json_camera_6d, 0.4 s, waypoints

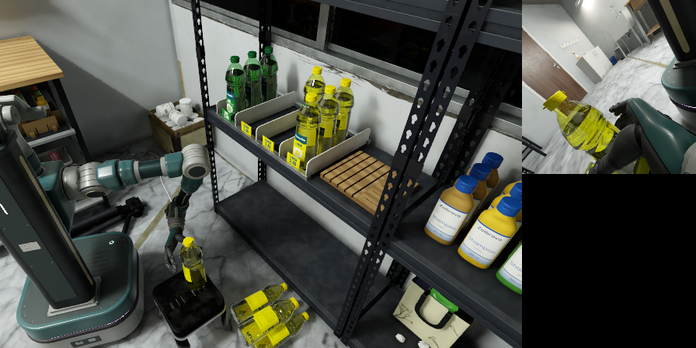R -276 313 1211, 74 58 -34, -65 48 -59, 96, tips 15 -12 123, 21 105 124, 4 107 126, -13 107 122, -28 103 103. Base. Camera 1360, 1 -77 -64
{"arm": {"position": [-0.276, 0.313, 1.211], "rotation": [0.177, -0.655, -0.735, -0.652, 0.481, -0.586], "gripper": 0.096, "thumb": [0.015, -0.012, 0.123], "index": [0.021, 0.105, 0.124], "middle": [0.004, 0.107, 0.126], "ring": [-0.013, 0.107, 0.122], "little": [-0.028, 0.103, 0.103]}, "base": [0.000, 0.000, 0.000]}

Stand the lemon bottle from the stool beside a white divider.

{"arm": {"position": [-0.264, 0.299, 1.209], "rotation": [0.105, -0.550, -0.829, -0.942, 0.213, -0.261], "gripper": 0.096, "thumb": [0.015, -0.012, 0.123], "index": [0.021, 0.106, 0.124], "middle": [0.004, 0.106, 0.125], "ring": [-0.013, 0.107, 0.122], "little": [-0.028, 0.104, 0.102]}, "base": [0.000, 0.000, 0.000]}
